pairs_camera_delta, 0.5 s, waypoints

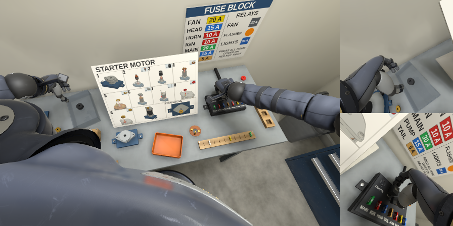R 258 -93 785, 25 36 90, -24 -88 42, 36, tips 15 21 124, 23 72 125, 7 72 125, -10 40 63, -22 40 56. L -440 -80 656, 0 45 89, 32 85 -43, 44, tips 15 -17 124, 23 -77 125, 6 -76 125, -10 -40 66, -21 -39 60. Base. Head 23 63. Camera 708, 0 -45 -89

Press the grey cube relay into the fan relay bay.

R: position x=+8 y=-22 z=-42 rotation rx=+0.2 ry=+0.0 rz=+0.3 thumb thumb_x=+0 thumb_y=+0 thumb_z=+0 index index_x=+0 index_y=+0 index_z=+0 middle middle_x=+0 middle_y=+0 middle_z=+0 ring ring_x=+0 ring_y=+0 ring_z=+3 little little_x=+1 little_y=+0 little_z=+3 | L: position x=+0 y=+0 z=+0 rotation rx=-0.2 ry=+0.3 rz=+0.6 grip=+1 thumb thumb_x=+1 thumb_y=+1 thumb_z=+0 index index_x=+0 index_y=+0 index_z=+0 middle middle_x=+0 middle_y=+1 middle_z=+0 ring ring_x=+0 ring_y=+0 ring_z=+0 little little_x=+0 little_y=+1 little_z=+0 | base forward=+0 left=+0 turn_left=+0.0 | head pan=-0.1 tilt=-0.1
